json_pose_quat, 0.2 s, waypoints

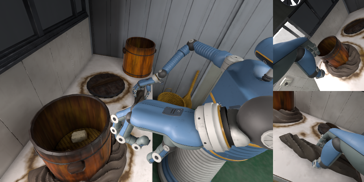R 646 -368 37, 12 24 -96, 99 0 12, 80, tips 27 19 198, 41 123 200, 11 128 200, -19 66 95. L 681 449 588, 26 9 -96, -86 48 -19, 90, tips 26 -17 198, 41 -132 199, 11 -133 200, -18 -65 107. Camera 715 664 981, -2 -76 -65, -99 -9 13
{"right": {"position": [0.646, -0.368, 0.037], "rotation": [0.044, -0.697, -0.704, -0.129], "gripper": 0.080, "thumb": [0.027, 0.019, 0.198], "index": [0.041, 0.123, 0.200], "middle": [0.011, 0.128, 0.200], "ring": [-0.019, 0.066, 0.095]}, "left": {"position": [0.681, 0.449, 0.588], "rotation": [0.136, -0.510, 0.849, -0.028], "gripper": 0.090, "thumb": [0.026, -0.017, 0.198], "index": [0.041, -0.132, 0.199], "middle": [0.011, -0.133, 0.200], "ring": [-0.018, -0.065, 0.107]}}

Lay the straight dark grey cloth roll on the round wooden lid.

{"right": {"position": [0.646, -0.368, 0.049], "rotation": [0.043, -0.697, -0.704, -0.129], "gripper": 0.065, "thumb": [0.029, 0.053, 0.193], "index": [0.040, 0.106, 0.197], "middle": [0.010, 0.109, 0.196], "ring": [-0.019, 0.067, 0.092]}, "left": {"position": [0.682, 0.449, 0.588], "rotation": [0.136, -0.511, 0.849, -0.029]}}
